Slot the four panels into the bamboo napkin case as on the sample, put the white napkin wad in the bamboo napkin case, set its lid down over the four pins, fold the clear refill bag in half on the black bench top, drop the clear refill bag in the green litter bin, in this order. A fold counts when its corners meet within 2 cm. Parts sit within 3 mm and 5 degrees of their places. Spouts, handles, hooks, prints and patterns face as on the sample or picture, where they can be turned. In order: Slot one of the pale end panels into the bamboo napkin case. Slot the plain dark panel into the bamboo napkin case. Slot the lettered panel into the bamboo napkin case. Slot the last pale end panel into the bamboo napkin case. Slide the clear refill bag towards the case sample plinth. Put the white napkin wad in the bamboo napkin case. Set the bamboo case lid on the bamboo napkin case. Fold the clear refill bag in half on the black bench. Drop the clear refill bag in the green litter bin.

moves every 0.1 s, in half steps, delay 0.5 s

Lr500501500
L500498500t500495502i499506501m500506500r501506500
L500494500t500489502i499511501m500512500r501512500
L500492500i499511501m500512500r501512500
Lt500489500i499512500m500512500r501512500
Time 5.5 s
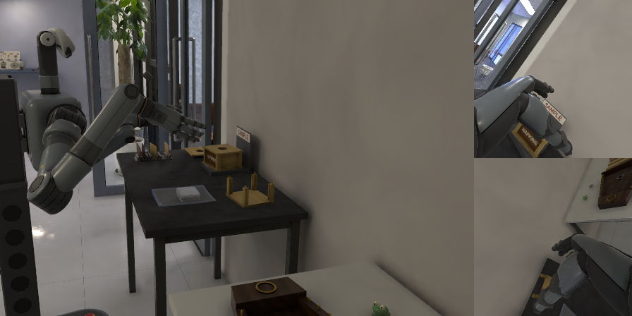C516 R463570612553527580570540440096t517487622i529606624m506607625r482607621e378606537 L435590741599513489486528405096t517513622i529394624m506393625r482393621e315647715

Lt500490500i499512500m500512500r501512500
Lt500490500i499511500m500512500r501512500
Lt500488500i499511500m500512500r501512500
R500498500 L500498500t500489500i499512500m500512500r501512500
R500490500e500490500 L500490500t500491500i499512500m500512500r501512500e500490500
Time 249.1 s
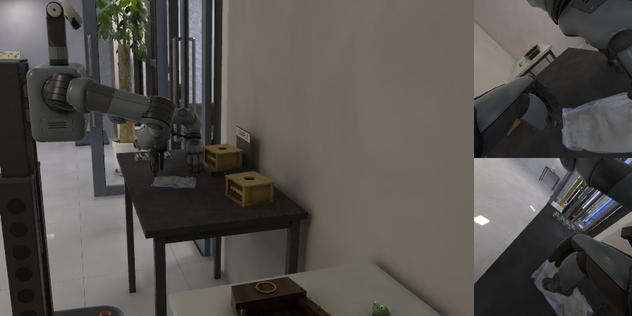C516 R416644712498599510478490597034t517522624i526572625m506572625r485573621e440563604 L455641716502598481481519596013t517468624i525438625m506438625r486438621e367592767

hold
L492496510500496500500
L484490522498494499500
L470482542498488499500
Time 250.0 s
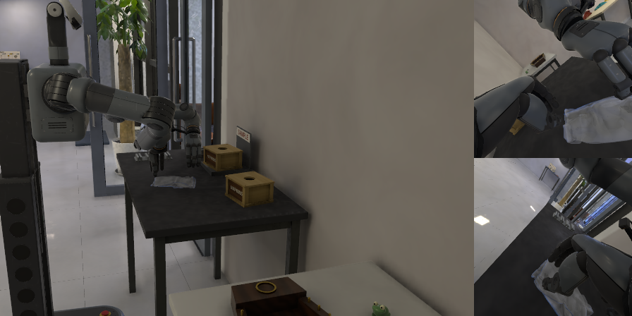C516 R417644712498599510478490597034t517522624i526572625m506572625r485573621e440564604 L453637721502597475480525595013t517468624i525438625m506438625r486438621e363591769

R550502545493526502500 L441462581496476499500
R550506545493526502500 L441464581496476499500
R544520539494524500500 L441464581496476499500
R534536531496520501500 L441464581499476497500
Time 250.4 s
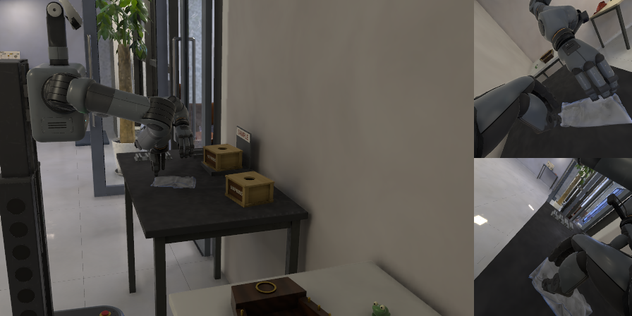C516 R419644715498600509484491598039t517519624i526574625m506575625r485575621e440565607 L441629738509596475464527589013t517468624i525438625m506438625r486438621e340583779

R519544517498510499500 L441464581499476497500
R507546505 L442464579498476499500
R500538500 L441464581496476499500e442490479
R500526500 L444464580496476499500
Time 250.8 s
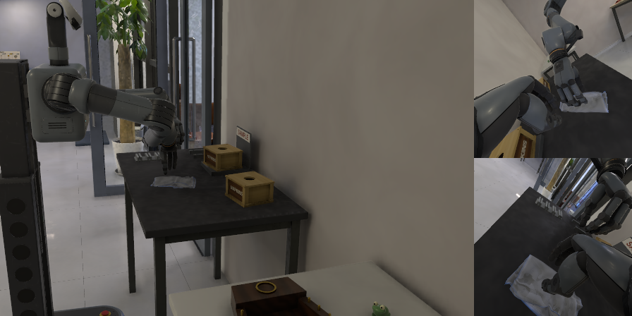C516 R429645725498600504503497600039t517519624i526575625m506575625r485575621e438568616 L428621756515596475449530581013t517468624i525438625m506438625r486438621e321574780

R501514498500502500500 L445468576496478499500
L452472568498480499500
L466480549500486500500
R500502500 L479488529500492500500
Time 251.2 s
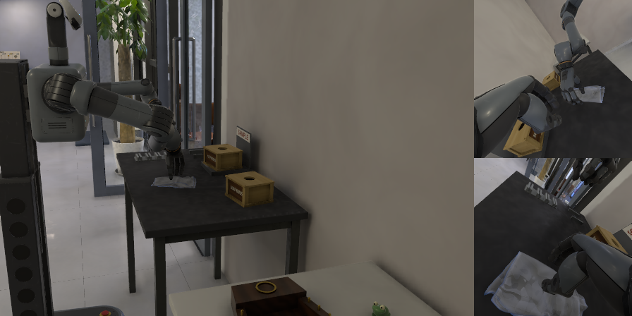C516 R433654728498600502509498600039t517519624i526575625m506575625r485575621e436573619 L417614771521595477437532571013t517468624i525438625m506438625r486438621e310571777

L492494512e494494498
hold
hold
Rt500499500
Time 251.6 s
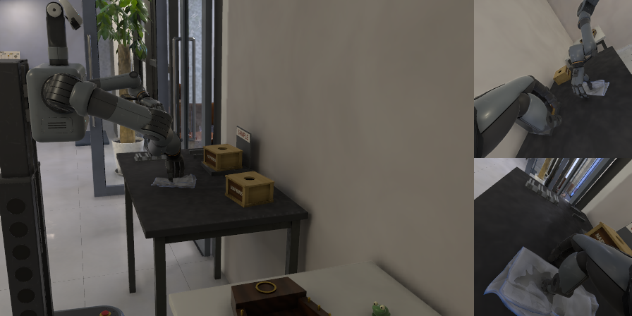C516 R433657728498600502510498599039t517519623i526575625m506575625r485575621e435576620 L405606787527594479427534559013t517468624i525438625m506438625r486438621e300571773

Rt500503500i500497500m500497500r500497500
R501504498t500505500i499494500m500495500r500495500
Rm500495500r500495500
R499504496t500504500i499494500m500495500r500495500
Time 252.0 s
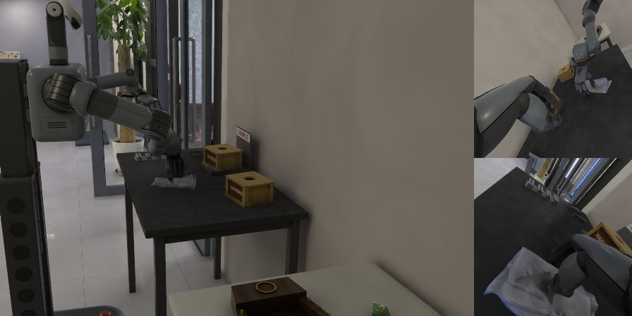C516 R433657728498600502510499599039t517519623i526575625m506575625r485575621e435576620 L403604791528594480425534556013t517468624i525438625m506438625r486438621e298570772

R500506494t500504500i499494500m500495500r500495500
R500506494t500504500i499494500m500495500r500495500
R500504494t500504500i499494500m500495500r500495500
R500504494t500504500i499494500m500495500r500495500
R500506494t500504500i499494500m500495500r500495500
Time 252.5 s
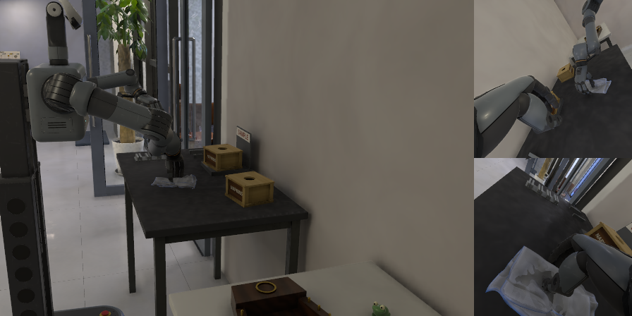C516 R433657728498600502510499599032t517522623i526570625m506571625r485571621e435576620 L403604791528594480425534556013t517468624i525438625m506438625r486438621e298570772

Rt500504500i499493499m500494499r500495500
R499504496t500504500i499493499m500494499r500495500
R499506496t500504500i499494500m500495500r500494500
R501506496t501505500i500495500m500496500r500494500
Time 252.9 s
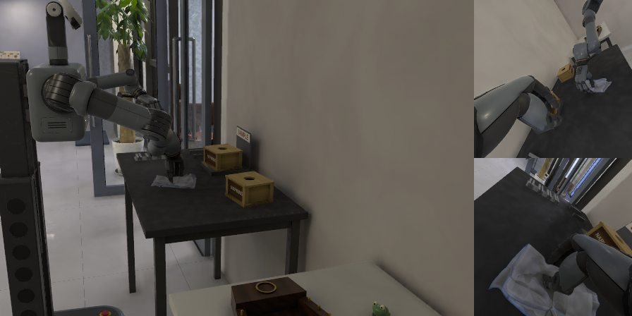C516 R433657726498600502510499599021t517526623i525562625m506564625r486565621e435576618 L403604791528594480425534556013t517468624i525438625m506438625r486438621e298570772

R501506496t501505500i499495499m500496500r501494500
R501506496t500505500i500494499m500495500r501494500
R499506496t500506500m500495500r501494500
Rt500506500m500495500 L501502503
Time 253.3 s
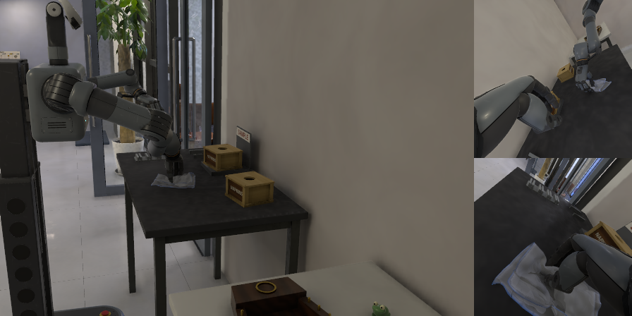C516 R433657726498600502510499599011t516529623i524555625m506558624r486559621e435576618 L403604791528594480425534556013t517468624i525438625m506438625r486438621e298570772

Rt500503499i500499499m500499499
R501506498t501511497i499494498m500497499 L502500501
Rt502518494i499490496m500495498
Rt503521493i499487495m500494498
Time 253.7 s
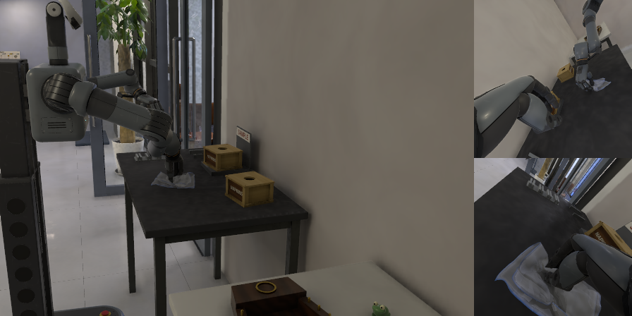C516 R433657725498600502510498599002t517533624i524551625m506553625r487551622e435576617 L403604791528594480425534556013t517468624i525438625m506438625r486438621e298570772

Rm500494497
hold
hold
R501494498t503521493e504490499
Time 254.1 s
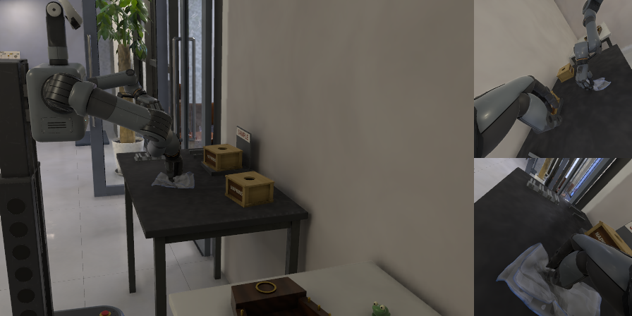C516 R433657725498600502510499599000t516535624i524551625m506551625r487548621e435576617 L403604791528594480425534556013t517468624i525438625m506438625r486438621e298570772

R501480498
R499458496503500499500 L500500500
R496440486505502498500i499487495m500494497
R489432466511508498500
R482430449518514496500m500493497
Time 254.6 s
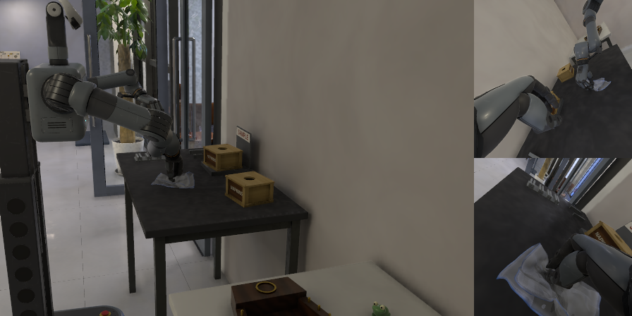C516 R433657725498600502510498599000t516536624i524550625m506550625r487548621e435576617 L403604791528594480425534556013t517468624i525438625m506438625r486438621e298570772

R481436440519516494500t503521492
R482444443518514496500
R487460459513510498500
R491478478507506498500e491502465
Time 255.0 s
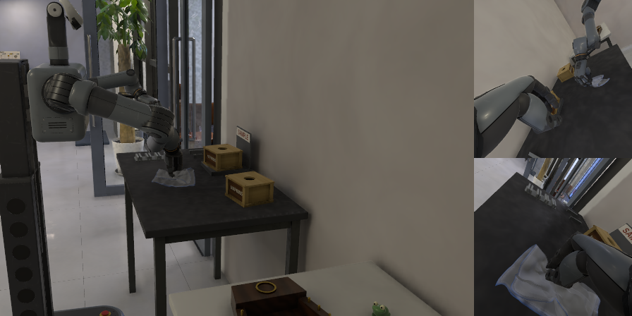C516 R432647723500600505511495599000t516536624i524550625m506550625r487548621e438572609 L403605792528594480425534556013t517468624i525438625m506438625r486438621e298570772

R494492492
R499498497
hold
hold
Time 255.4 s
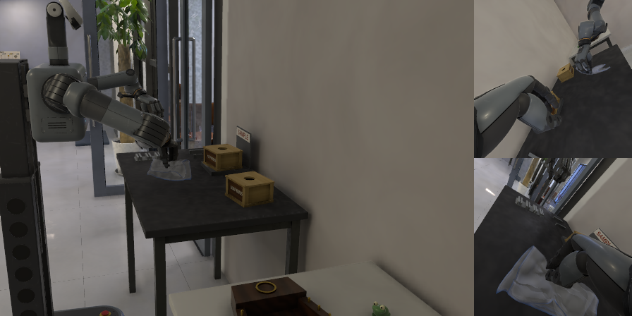C516 R428634711504598518522481596000t515536624i524549625m506550625r487548621e434577590 L403604791528594480425534556013t517468624i525438625m506438625r486438621e298570772

hold
hold
R504502489500502500500
R511500474500506500500
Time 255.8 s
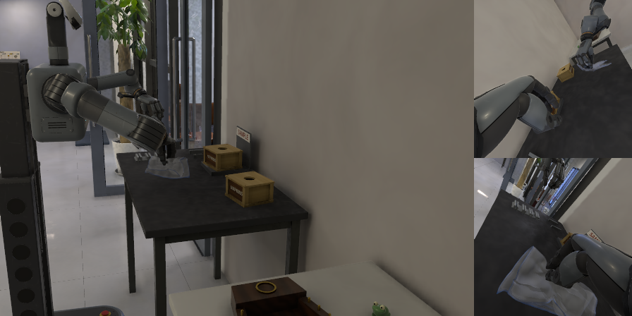C516 R428632710505598520523480595000t515536624i524549625m506550625r487548621e434576589 L403604791528594480425534556013t517468624i525438625m506438625r486438621e298570772

R522500450503512499500
R532498429503516499500
R540498412501518498500
R544498407500520500500e466476418
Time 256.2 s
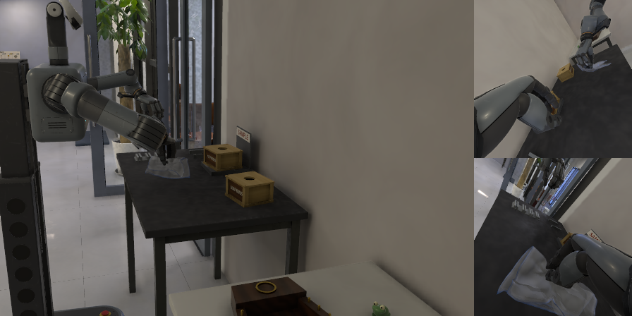C516 R428632709505598520523480595000t515536624i524549625m506550625r487548621e434576588 L403604791528594480425534556013t517468624i525438625m506438625r486438621e298570772

R544500405500520500500e460470420
R544500405501522498500e453472424
R542500405501522498500e449468429
R545498403500522500500
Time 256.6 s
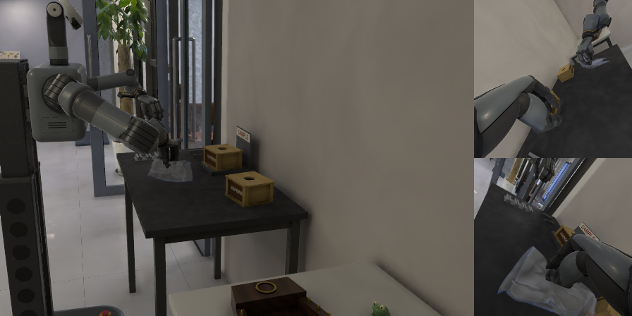C516 R435632694508598520534478592000t515536624i524549625m506550625r487548621e428575574 L403604791528594480425534556013t517468624i525438625m506438625r486438621e298570772

R545498403500520500500
R544500405501520498500
R544500405501522498500
R544500405501522498500
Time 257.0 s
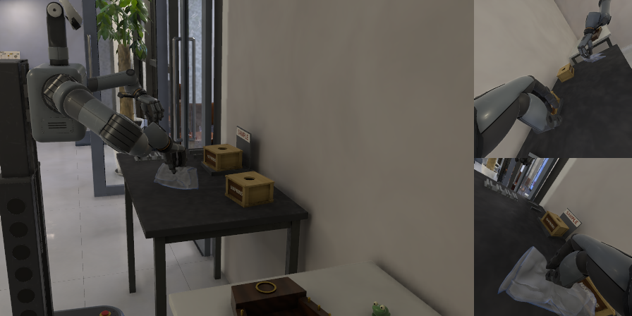C516 R444631674512597519548477585000t515536624i524549625m506550625r487548621e418569557 L403604791527594480425534556013t517468624i525438625m506438625r486438621e298570772

R544498405501522498500
R545498403501522498500
R544500405500522500500
R544500405500522500500e467460484
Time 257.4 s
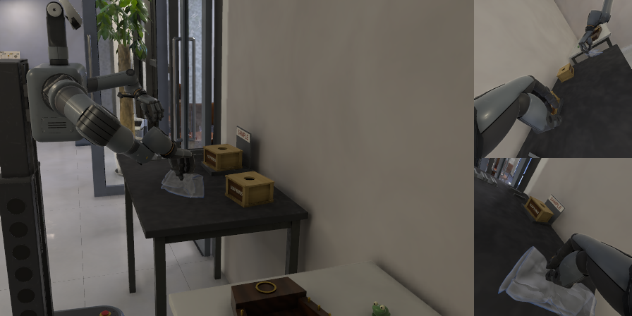C516 R454631653516597518561476576000t515536624i524549625m506550625r487548621e406560545 L403604791528594480425534556013t517468624i525438625m506438625r486438621e298570772

R544498405501520498500e470466489
R545498403501520498500e470472489
R543500403501522498500e475482493
R545502403501522498500
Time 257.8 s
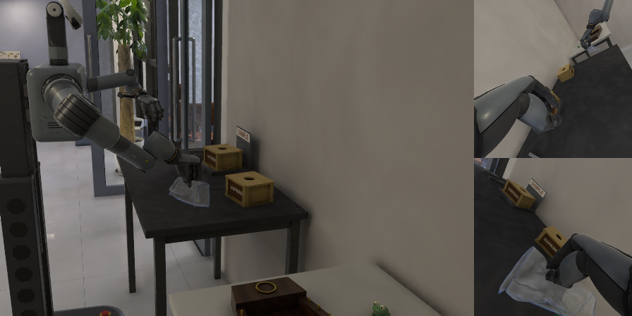C516 R464630632519597515572476565000t515536624i524550625m506550625r487548621e397552539 L403604791528594480425534556013t517468624i525438625m506438625r486438621e298570772

R546510406502522501500
R547516409502524501500
R550526414501524498500
R551538416501524498500
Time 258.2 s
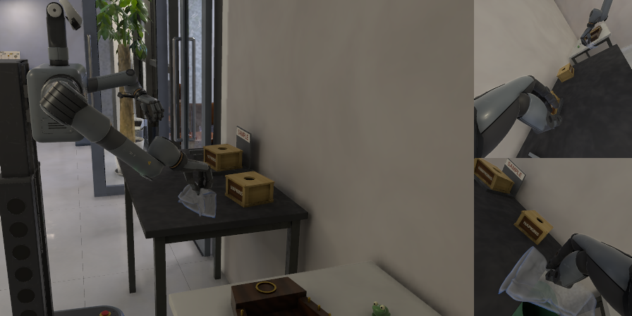C516 R474630611523597512581474553000t515536624i524550625m506550625r487548621e390546537 L403604791528594480425534556013t517468624i525438625m506438625r486438621e298570772

R550552424501524498500
R551562433501524498500
R549572445499522497500
R548580455499520497500
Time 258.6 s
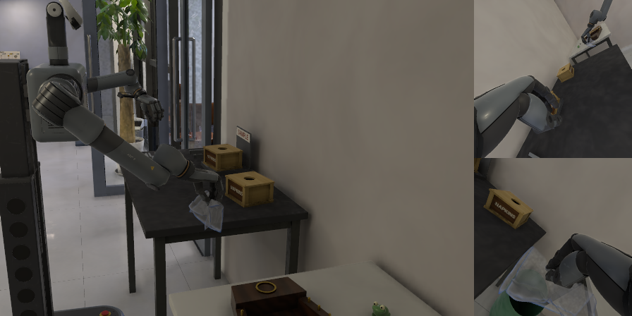C516 R483633593524597510588474540000t515536624i524550625m506550625r487548621e388547536 L403604791528594480425534556013t517468624i525438625m506438625r486438621e298570772

R544586465501520498500e523588531
R542590470501520498500
R542592477499518497500
R541594481499516497500
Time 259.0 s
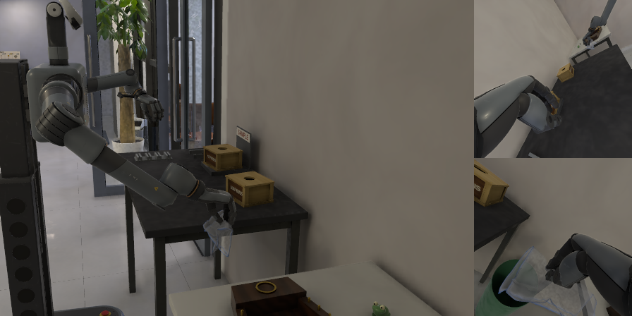C516 R496646576527596506594472522000t515536624i524550625m506549625r487548621e389564537 L403604791528594480425534556013t517468624i525438625m506438625r486438621e298570772

R538588484499516497500
R533578486500514500500
R522558491500510500500
R514536496498506499500
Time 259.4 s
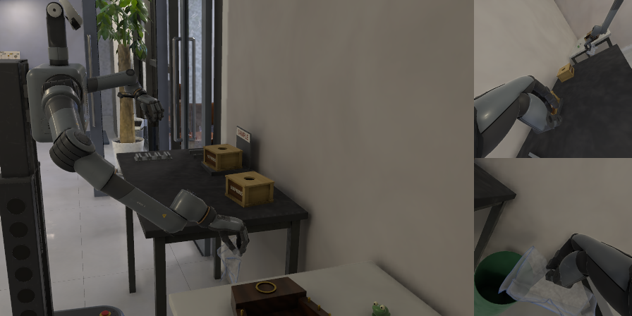C516 R504663569528596503595472509000t515536624i524550625m506549625r487548621e393579543 L403604791528594480425534556013t517468624i525438625m506438625r486438621e298571772

R506516500498504499500
hold
hold
hold
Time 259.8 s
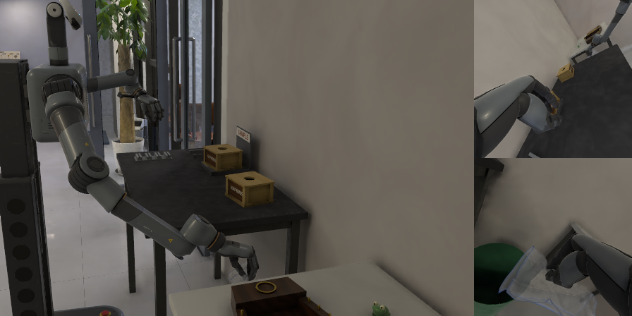C516 R513682565529596500596471499000t515536624i524550625m506549625r487548621e398603564 L403604791527594480425534556013t517468624i525438625m506438625r486438621e298570772

hold
R500500500 B504500502
B516500507
B531500515
B544501522
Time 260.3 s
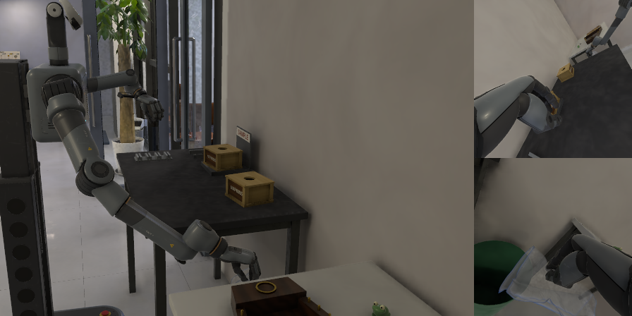C516 R513684565529596499596471497000t515536624i524550625m506549625r487548621e399605567 L403604791528594480425534556013t517468624i525438625m506438625r486438621e298571772

L511506504 B551501525
L505504504 B552501524
B545501520
B533501515
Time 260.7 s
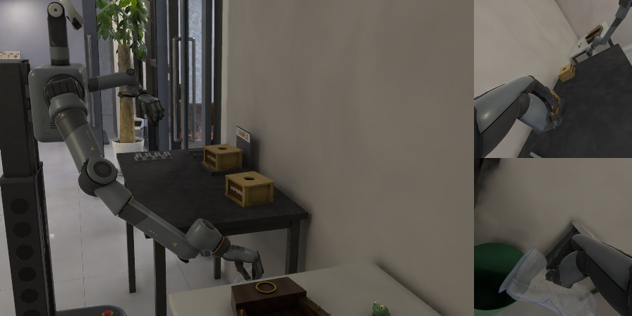C516 R518683567530595499595470498000t515536624i524550625m506549625r487548621e402605568 L404604793528594480424535555013t517468624i525438625m506438625r486438621e300571772

L493496495 B516500507
hold
hold
hold
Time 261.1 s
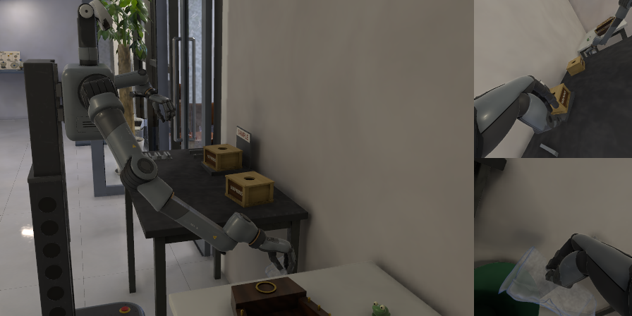C516 R548685590529596501596471506000t515536624i524550625m506549625r487548621e433605581 L418605805529594482420534549013t517468624i525438625m506438625r486438621e315571776

hold
hold
hold
hold
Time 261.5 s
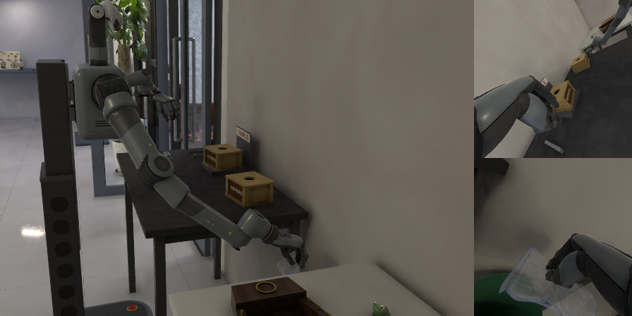C516 R553685593529596502595471507000t515536624i524550625m506549625r487548621e439605584 L419605807529594482419534548013t517468624i525438625m506438625r486438621e317571777

hold
hold
hold
R500506500e500506500 L502506501
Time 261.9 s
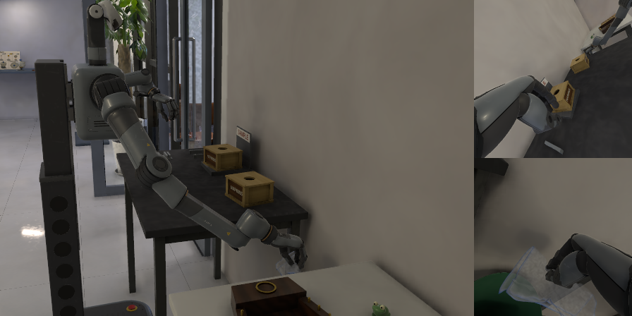C516 R552685593529596502595471507000t515536624i524550625m506549625r487548621e438605584 L419605807529594482419534548013t517468624i525438625m506438625r486438621e317571777

R500518500e500518500 L500518500e500518500
R500534500e500534500 L498532499e500534500
R500546500e500546506 L500546500e500544500
R500556500e500554519 L500556500e501548498
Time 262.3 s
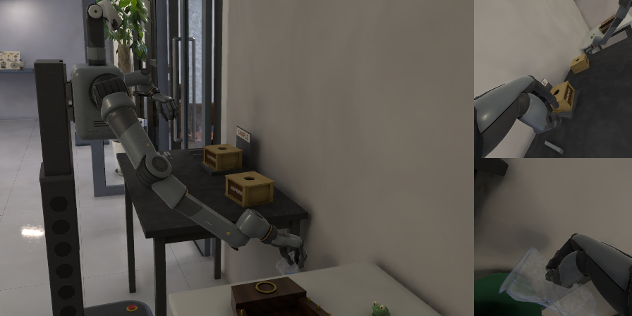C516 R552684593529596502595471507000t515536624i524550625m506549625r487548621e438605584 L419604807529594483419534548013t517468624i525438625m506438625r486438621e317571777

R500550500e500550513 L500548500e500544500
R499542502e501544503 L500542500e500542500
R501540498e501540498 L500540500e500542500
R500542500e500542500 L500542500e500544500
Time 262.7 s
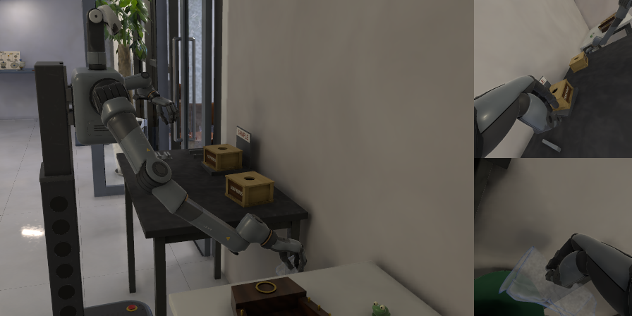C516 R552690593529596502595471507000t515536624i524550625m506549625r487548621e438609584 L419610807529594483419534548013t517468624i525438625m506438625r486438621e317574777

R500538500e499540497 L500538500e500540500
R500536500e498536493 L500534500e500538500
R500526500e499528478 L500526500e499534502
R500512500
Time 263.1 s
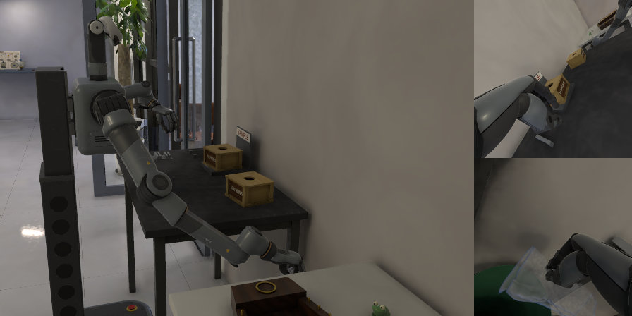C516 R552700593529596502595471507000t515536624i524550625m506549625r487548621e438620586 L419621807529594482419534548013t517468624i525438625m506438625r486438621e317584777

hold
R500498500
hold
hold
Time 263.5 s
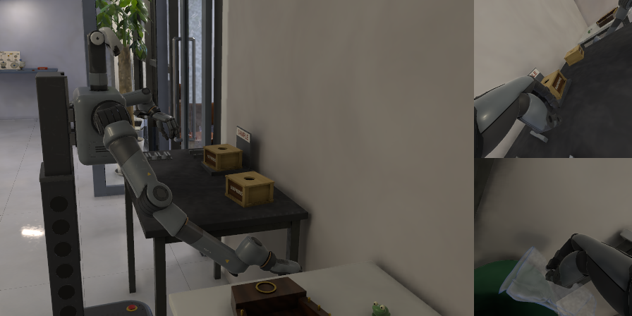C516 R552709593529596502595471507000t515536624i524550625m506549625r487548621e438630584 L419629807529594483419534548013t517468624i525438625m506438625r486438621e317595777

hold
Rt503512496i500497499m500502499r499506501
Rt502495499i501513501m500511500r499516501
Rt501484500i502522501m500522501r498524500
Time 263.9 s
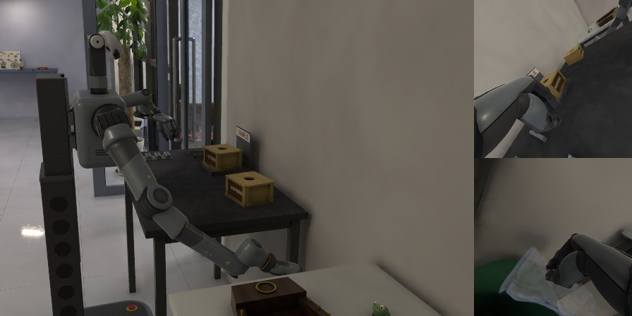C516 R552709593529596502595471507000t515536624i524550625m506549625r487548621e438630584 L419629807529594483419534548013t517468624i525438625m506438625r486438621e317595777

Rt501480500i502524499m500523500r498517499
Rt500485500i502516499r499508499
Rt500494500m500507499r499506499
hold
hold
